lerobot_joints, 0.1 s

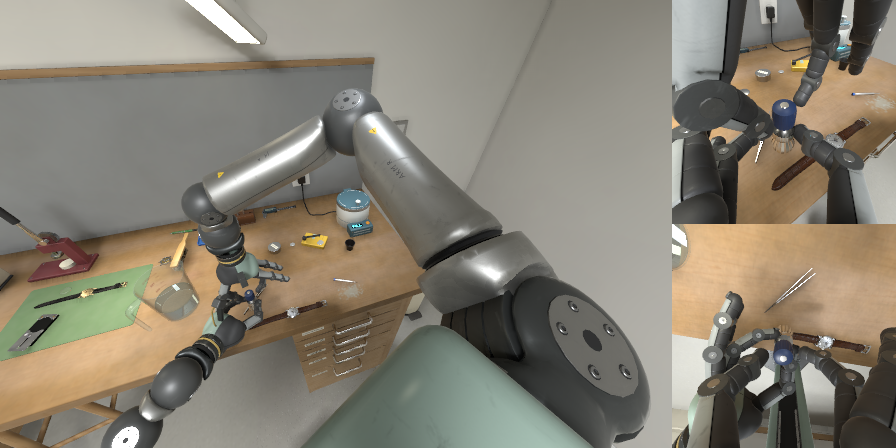R joints 110 18 -120 99 -63 15 -95, 525 -78 128, 0 1 -100, -9 -100 -1, 34, tips 0 -27 145, 23 101 130, 0 25 146, -23 102 130. L joints 8 21 -35 114 -28 -31 117, 521 -72 91, 56 -73 -39, -80 -59 -5, 20, tips 0 19 144, 23 -78 145, 0 -18 146, -23 -78 145. Torso joints 834. Base. Head -39 41. Camera 121 -53 669, 58 -47 -66, -63 -78 0
{"right_j1.pos": 109.8, "right_j2.pos": 17.5, "right_j3.pos": -119.9, "right_j4.pos": 98.9, "right_j5.pos": -63.3, "right_j6.pos": 14.9, "right_j7.pos": -94.8, "right_grip.pos": 27, "right_thumb_x.pos": 0.0, "right_thumb_y.pos": -26.9, "right_thumb_z.pos": 145.1, "right_index_x.pos": 23.0, "right_index_y.pos": 101.4, "right_index_z.pos": 129.8, "right_middle_x.pos": 0.0, "right_middle_y.pos": 24.6, "right_middle_z.pos": 146.2, "right_ring_x.pos": -23.0, "right_ring_y.pos": 101.6, "right_ring_z.pos": 129.8, "left_j1.pos": 7.7, "left_j2.pos": 20.9, "left_j3.pos": -34.7, "left_j4.pos": 113.7, "left_j5.pos": -28.5, "left_j6.pos": -31.4, "left_j7.pos": 116.6, "left_grip.pos": 16, "left_thumb_x.pos": 0.0, "left_thumb_y.pos": 19.0, "left_thumb_z.pos": 144.2, "left_index_x.pos": 23.0, "left_index_y.pos": -78.1, "left_index_z.pos": 144.7, "left_middle_x.pos": 0.0, "left_middle_y.pos": -18.4, "left_middle_z.pos": 146.3, "left_ring_x.pos": -23.0, "left_ring_y.pos": -78.1, "left_ring_z.pos": 144.7, "t1.pos": 834.4, "forward.pos": 0.0, "left.pos": 0.0, "turn_left.pos": 0.0, "pan.pos": -39.0, "tilt.pos": 41.3}

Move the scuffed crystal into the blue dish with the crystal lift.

{"right_j1.pos": 107.3, "right_j2.pos": 18.6, "right_j3.pos": -116.3, "right_j4.pos": 98.4, "right_j5.pos": -66.8, "right_j6.pos": 12.9, "right_j7.pos": -72.6, "right_grip.pos": 27, "right_thumb_x.pos": 0.0, "right_thumb_y.pos": -26.8, "right_thumb_z.pos": 145.2, "right_index_x.pos": 23.0, "right_index_y.pos": 103.0, "right_index_z.pos": 129.2, "right_middle_x.pos": 0.0, "right_middle_y.pos": 25.4, "right_middle_z.pos": 146.1, "right_ring_x.pos": -23.0, "right_ring_y.pos": 102.6, "right_ring_z.pos": 128.8, "left_j1.pos": 7.7, "left_j2.pos": 20.9, "left_j3.pos": -34.7, "left_j4.pos": 113.7, "left_j5.pos": -28.5, "left_j6.pos": -31.4, "left_j7.pos": 116.6, "left_grip.pos": 4, "left_thumb_x.pos": 0.0, "left_thumb_y.pos": -4.1, "left_thumb_z.pos": 134.1, "left_index_x.pos": 23.0, "left_index_y.pos": -78.0, "left_index_z.pos": 144.7, "left_middle_x.pos": 0.0, "left_middle_y.pos": 18.5, "left_middle_z.pos": 125.3, "left_ring_x.pos": -23.0, "left_ring_y.pos": -78.0, "left_ring_z.pos": 144.7, "t1.pos": 834.4, "forward.pos": 0.0, "left.pos": -0.1, "turn_left.pos": 0.0, "pan.pos": -38.9, "tilt.pos": 41.3}
